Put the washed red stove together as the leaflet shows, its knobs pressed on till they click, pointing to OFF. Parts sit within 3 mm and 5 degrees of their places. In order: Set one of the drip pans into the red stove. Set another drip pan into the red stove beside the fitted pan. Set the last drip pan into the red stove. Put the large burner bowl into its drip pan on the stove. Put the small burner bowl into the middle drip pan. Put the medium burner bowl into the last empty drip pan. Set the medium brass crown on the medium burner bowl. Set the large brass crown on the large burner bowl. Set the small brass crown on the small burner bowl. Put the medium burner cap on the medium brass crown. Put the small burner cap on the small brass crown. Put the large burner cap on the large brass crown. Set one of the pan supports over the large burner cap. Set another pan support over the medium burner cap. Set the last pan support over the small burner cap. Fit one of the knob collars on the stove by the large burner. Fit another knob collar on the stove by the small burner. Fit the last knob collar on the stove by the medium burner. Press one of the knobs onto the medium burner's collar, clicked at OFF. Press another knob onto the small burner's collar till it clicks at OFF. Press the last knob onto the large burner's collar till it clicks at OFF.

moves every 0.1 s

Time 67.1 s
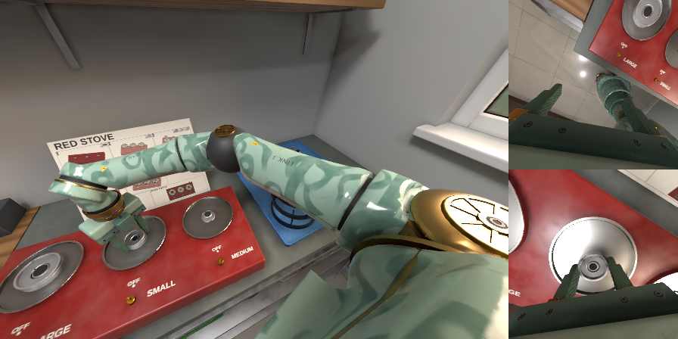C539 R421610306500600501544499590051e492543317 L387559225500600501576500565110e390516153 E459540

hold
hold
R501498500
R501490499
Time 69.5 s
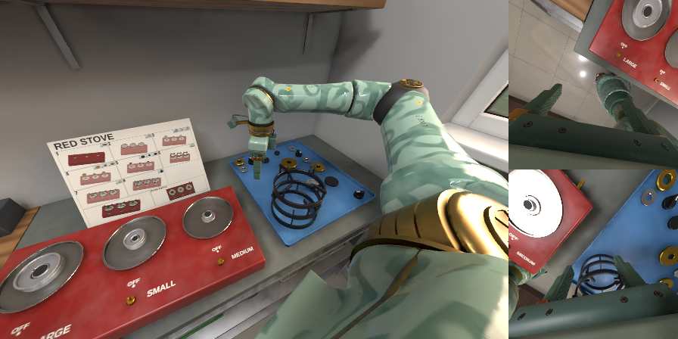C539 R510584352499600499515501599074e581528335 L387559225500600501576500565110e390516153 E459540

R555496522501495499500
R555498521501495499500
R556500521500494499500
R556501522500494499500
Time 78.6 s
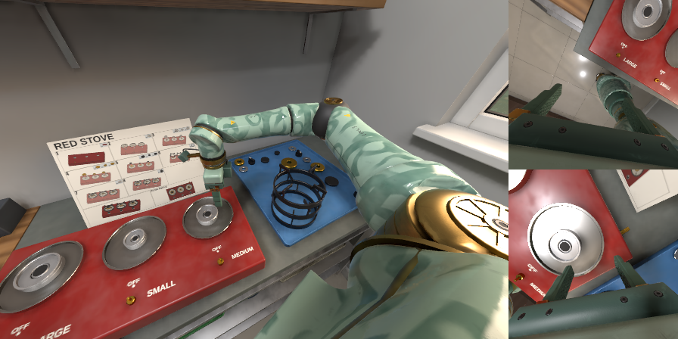C539 R478601341499600500494500600074e550538342 L387559225500600501576500565110e390516153 E459540

R537499545
R538499542
R540498542
R540498540
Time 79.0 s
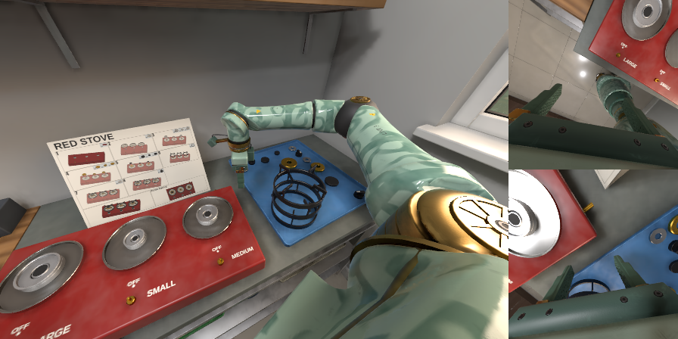C539 R494601359499600500494500600074e564537341 L387559225500600501576500565110e390516153 E459540

R542499539
R545499538
R546499535
R547499534
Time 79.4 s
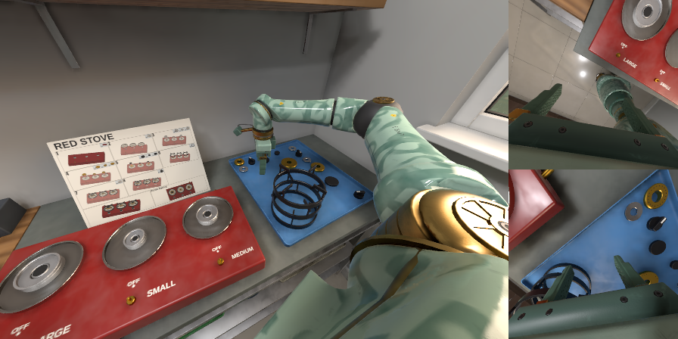C539 R513600376499600500494500600074e575537338 L387559225500600501576500565110e390516153 E459540

R547500531
R548502530
R550506528
R551511526
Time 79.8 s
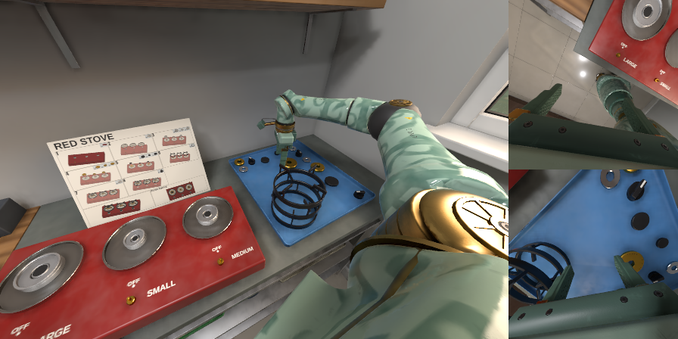C539 R533602388499600500494500600074e582538335 L387559225500600501576500565110e390516153 E459540

R551514524
R550516521
R551516519
R553517518
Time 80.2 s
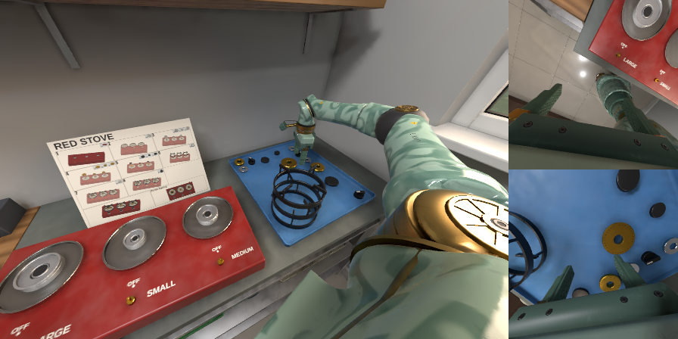C539 R552607397499600499494501600074e586540333 L387559225500600501576500565110e390516153 E459540

R551516516
R549516515
R542513511
R531509507
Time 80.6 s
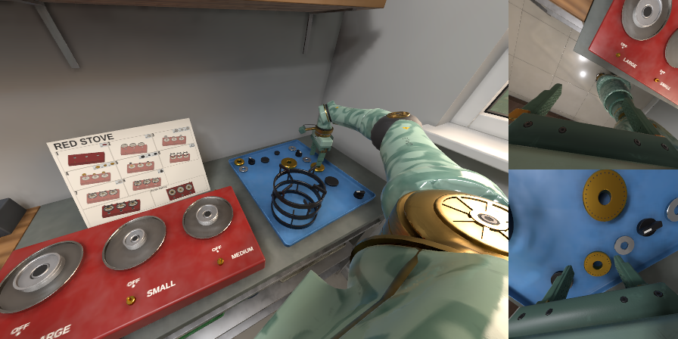C540 R576615404499600499494501600074e584544334 L387559225500600501576500565110e390516153 E459540

R518505504
hold
R501500501
hold
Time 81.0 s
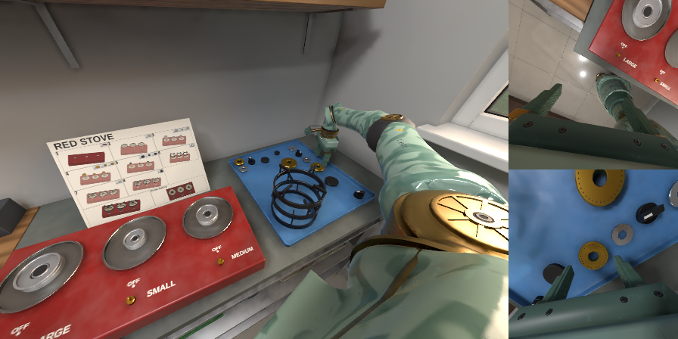C539 R580617405499600500494500600074e583545335 L387559225500600501576500565110e390516153 E459540

hold
R500506500
R500514500
R500520499
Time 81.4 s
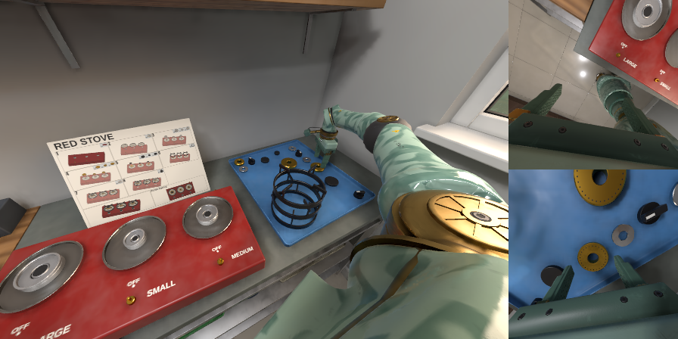C539 R580619405499600500494500600074e581547335 L387559225500600501576500565110e390516153 E459540

R500521499501500499500
R500517500
R500511500500500500500
R500505500
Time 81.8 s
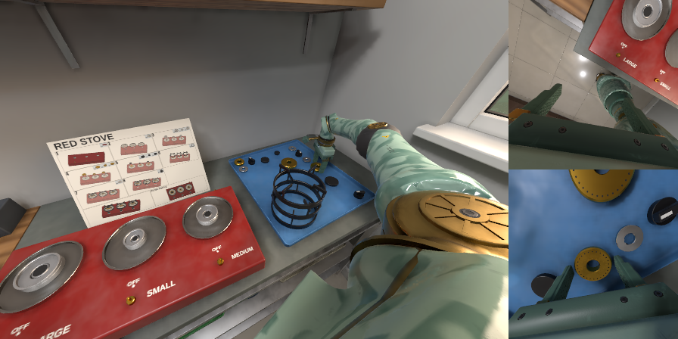C539 R580627405500600500494500600074e578551336 L387559225500600501576500565110e390516153 E459540

hold
hold
R501499500500500500460
R500499500500500500460
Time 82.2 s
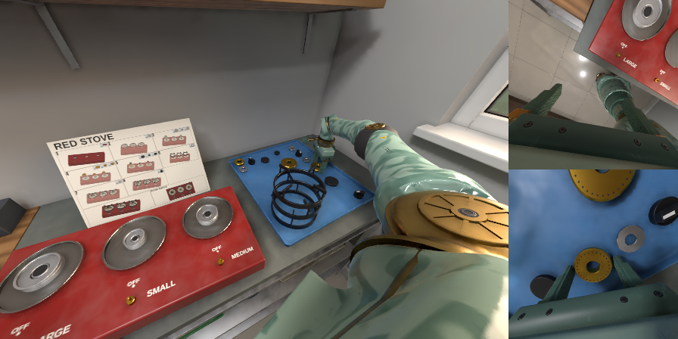C539 R580627405500600500494500600065e578551336 L387559225500600501576500565110e390516153 E459540

R500500500500500500460
R500500500500500500490
R500498499500500500490
R500491499500500500490
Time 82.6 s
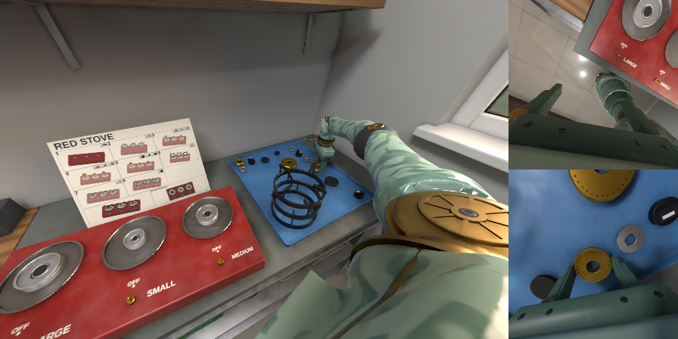C539 R580627405500600500494500600065e578551336 L387559225500600501576500565110e390516153 E459540

R499482500
R493473499
R484468497
R468473495500499500500
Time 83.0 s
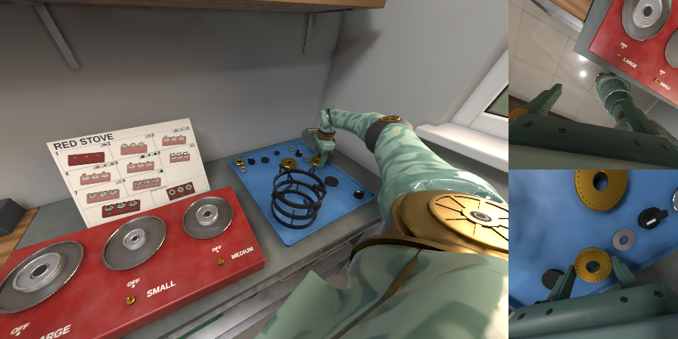C540 R577617405500600500494500600065e583545334 L387559225500600501576500565110e390516153 E459540

R454483493500497500500e501487500
R447489491500496500500e495490503
R447489489500496501500
R447489486499496501500
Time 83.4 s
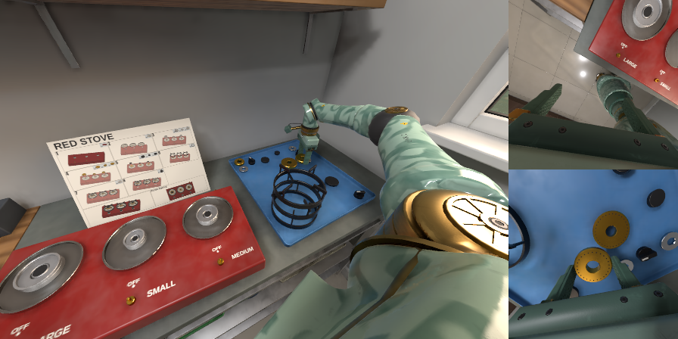C540 R556611401501600501489499599065e582541335 L387559225500600501576500565110e390516153 E459540

R449490484499495501500
R449490481500495500500
R450489478500495500500
R451489475500495500500
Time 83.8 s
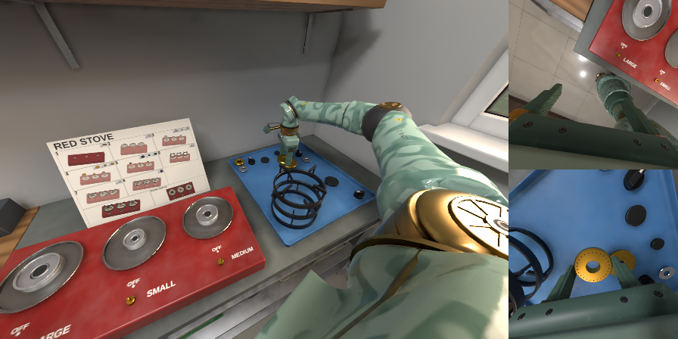C540 R534607393501600500482500598065e578539337 L387559225500600501576500565110e390516153 E459540

R452489474500496501500
R454491471499496501500
R455492468499495500500
R458492465500495500500
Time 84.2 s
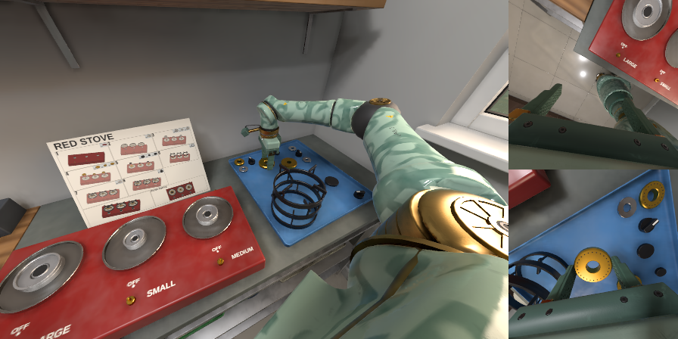C540 R514604382500600500475500597065e572538339 L387559225500600501576500565110e390516153 E459540

R460492462500495501500
R462493460499495501500
R464493459499496500500e482494504
R466493457500496500500
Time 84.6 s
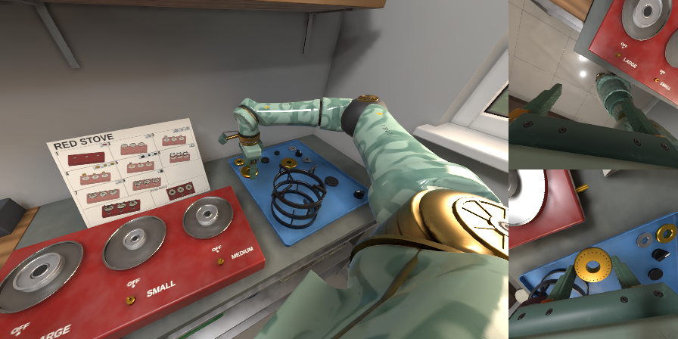C539 R497601365500600500469500595065e565536340 L387559225500600501576500565110e390516153 E459540

R468493455500495500500
R471492454499495500500
R473492453499496500500
R476493454500497500500
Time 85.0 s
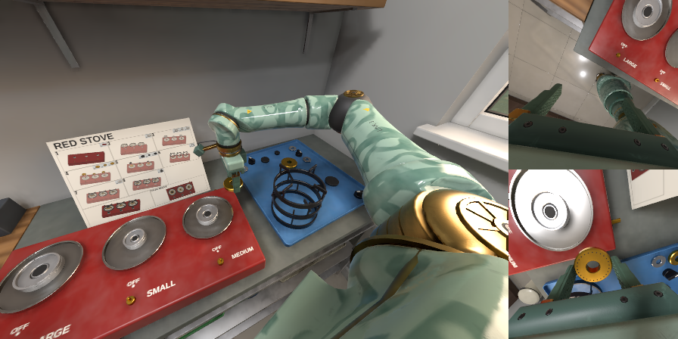C539 R486598348500600500463500593065e557534342 L387559225500600501576500565110e390516153 E459540

R479494456500497500500
R485495466
R491497477
R496498489
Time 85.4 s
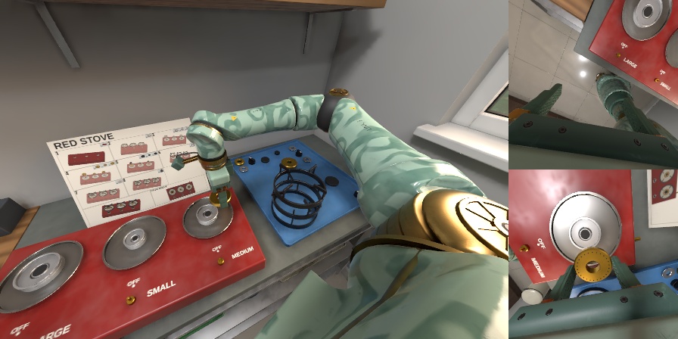C539 R478596331501600501460500592065e549534342 L387559225500600501576500565110e390516153 E459540

hold
hold
R501499500
R500499499
R494499497
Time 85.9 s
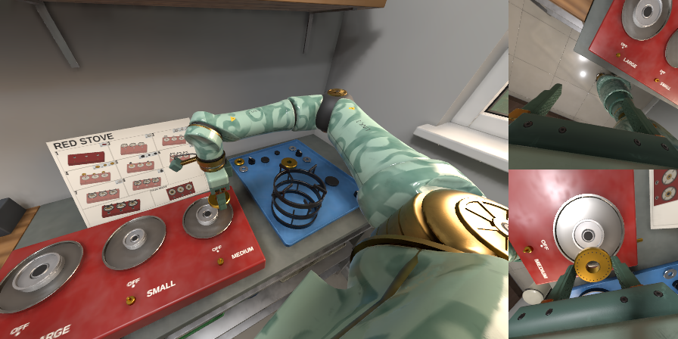C539 R478596330500600500460500592065e549534342 L387559225500600501576500565110e390516153 E459540

R486500494
R479502490
R477505489500500501500
R483512492
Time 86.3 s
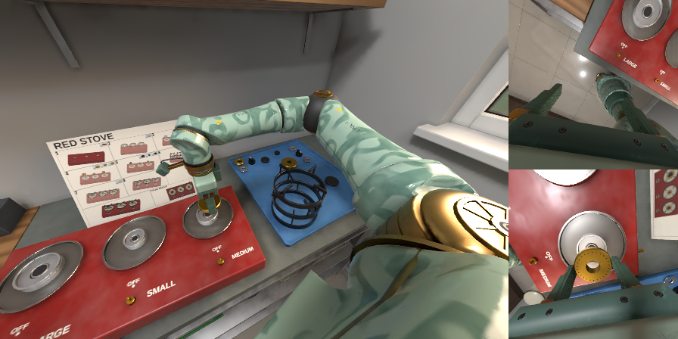C539 R470597326500600500460500592065e540535342 L387559225500600501576500565110e390516153 E459540

R492517496
R499516498
R501511499
R500509500
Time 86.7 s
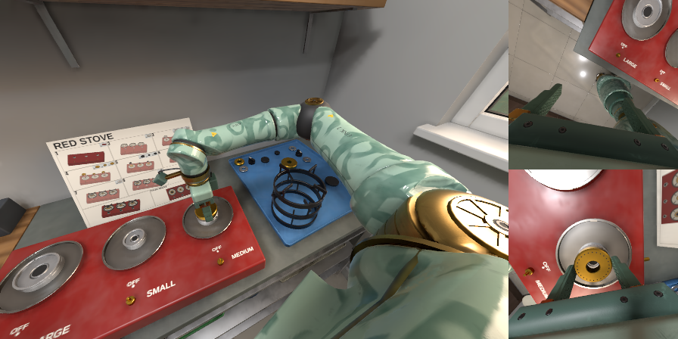C540 R468604325500600500460500592065e538539341 L387559225500600501576500565110e390516153 E459540

R500508500
hold
hold
R501501500500500500523
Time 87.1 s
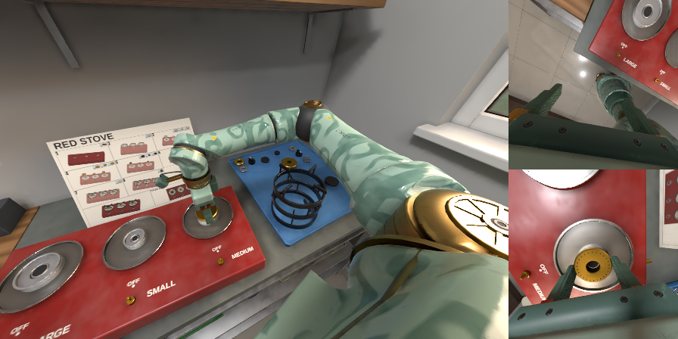C539 R467606325500600500460500592065e538540341 L387559225500600501576500565110e390516153 E459540

hold
hold
hold
R500498499
R500491499
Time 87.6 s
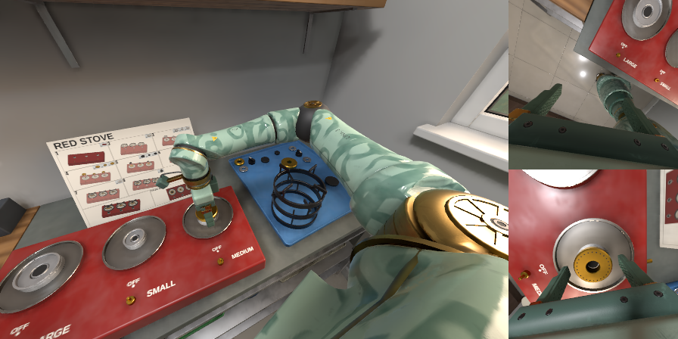C539 R468606325500600500460500592088e538540341 L387559225500600501576500565110e390516153 E459540

R501484501
R505481507
R510482515
R517491527500501500500
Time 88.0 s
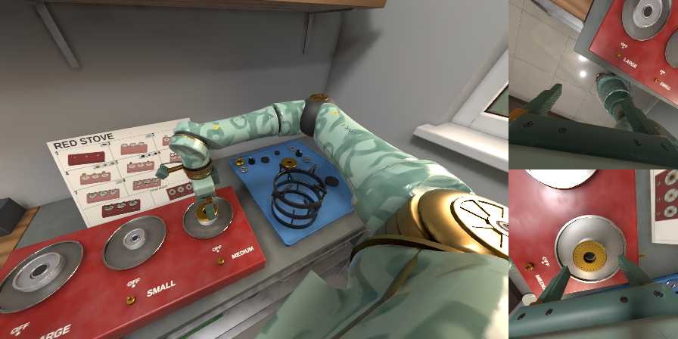C539 R469599328500600500460500592088e541536342 L387559225500600501576500565110e390516153 E459540

R524502538500503500500
R528507543500504500500
R530508544500505500500
R531508543500505499500
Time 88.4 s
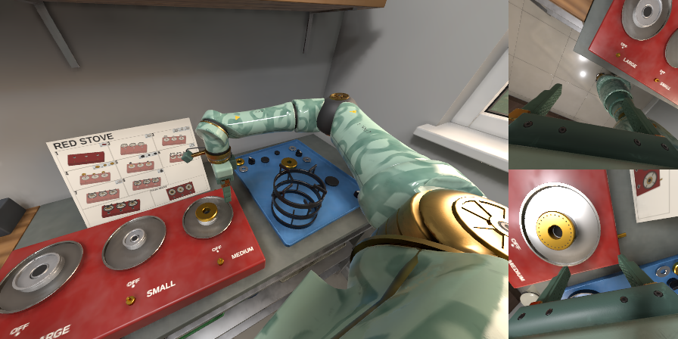C540 R480601345499600500465500594088e553536342 L387559225500600501576500565110e390516153 E459540

R532508543500505499500
R533508542501505500500
R534508541501505500500
R535508540500505500500
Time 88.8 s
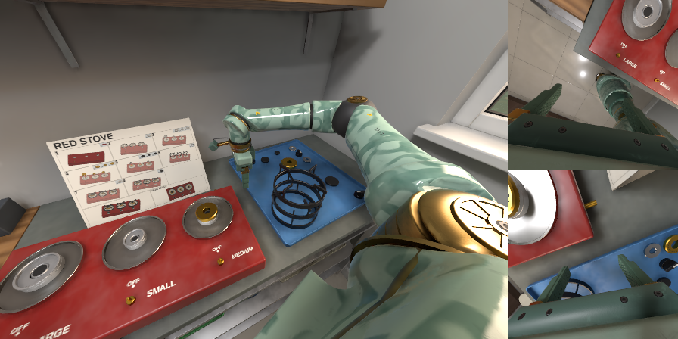C539 R494605363500600500472500596088e563538341 L387559225500600501576500565110e390516153 E459540

R535508540500505500500
R535508539501505500500
R536508539501506500500
R537508537501505500500
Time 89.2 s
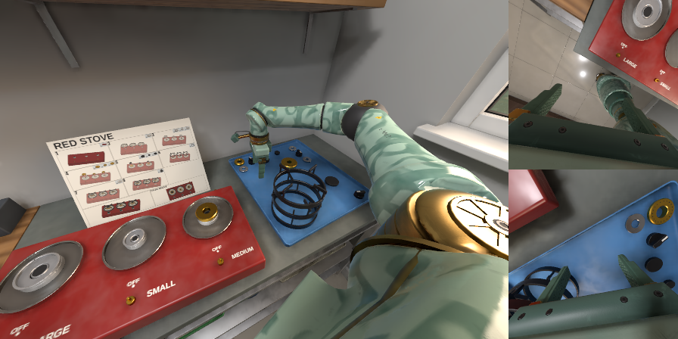C539 R509608380500600500480500598088e568539340 L387559225500600501576500565110e390516153 E459540

R538508536501505500500
R538507536500505500500
R539507536500505500500
R540508535501505499500
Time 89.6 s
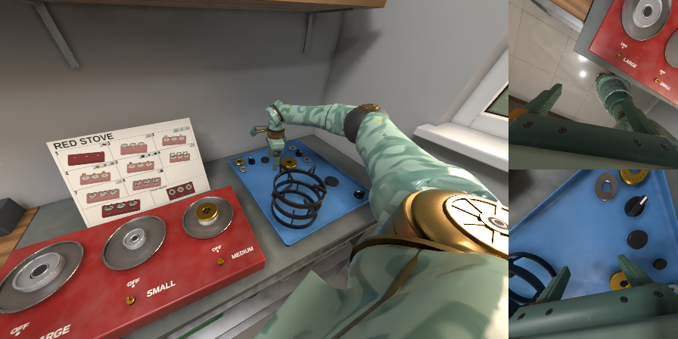C539 R526612396499600499487501599088e569542340 L387559225500600501576500565110e390516153 E459540

R540508533501505499500
R538508530501504500500
R536507529501503500500
R526505521
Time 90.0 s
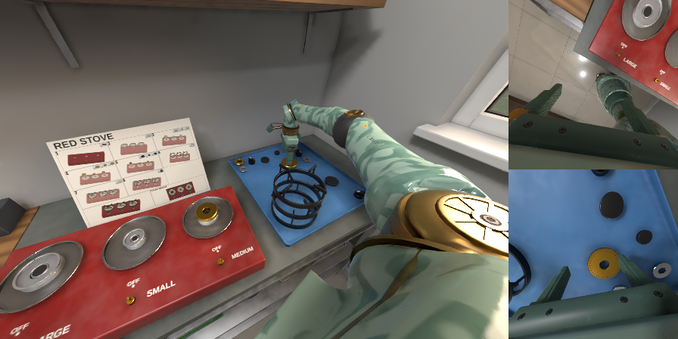C539 R542615409499600500493500600088e562546341 L387559225500600501576500565110e390516153 E459540

R516503514e458513502
R509501507e458513500
Re475508499
hold
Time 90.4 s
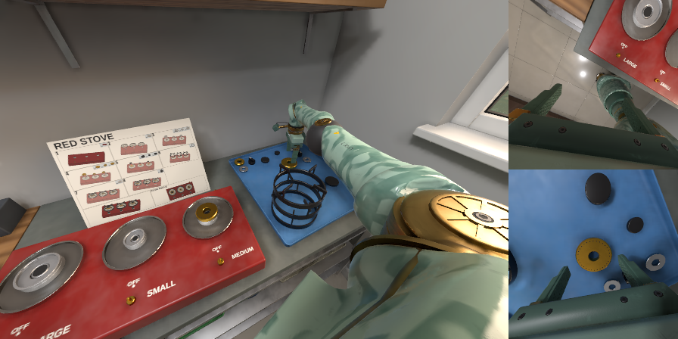C539 R547616413499600500493500600088e548551341 L387559225500600501576500565110e390516153 E459540

hold
hold
hold
R499500499500501500500
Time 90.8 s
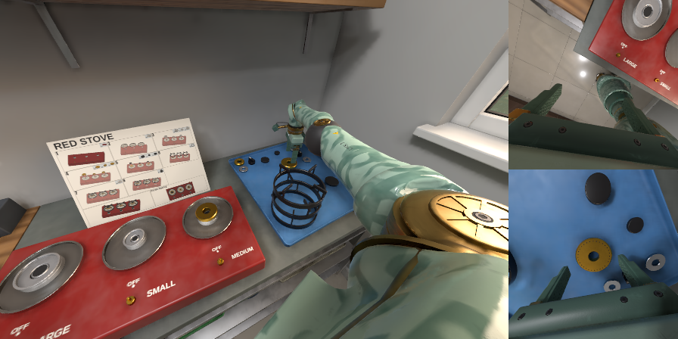C539 R547616413500600500493500600088e548551341 L387559225500600501576500565110e390516153 E459540

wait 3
R500499500
hold
hold
R500500500 L500501500
L500502500
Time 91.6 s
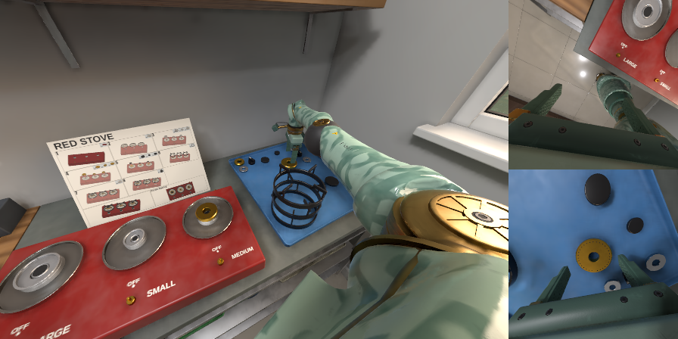C539 R547617413500600500494500600088e547551341 L387559225500600501576500565110e390516153 E459540

hold
Re494504500 L501501499e500504500
Re489507500 L501502499
Re489506500 L500502500
